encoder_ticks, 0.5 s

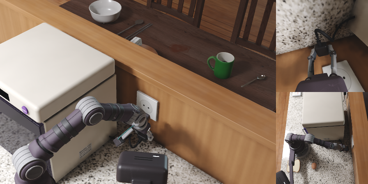R joints 18 55 6 77 -14 24 -14, 400 -39 68, 44 18 -88, -14 98 13, 35. Camera -343 -602 1036, 59 48 -65, 64 -77 3
2258,2677,2113,2924,1894,2325,1887,35

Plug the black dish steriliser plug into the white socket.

2495,2723,2142,3288,1419,1793,1362,1
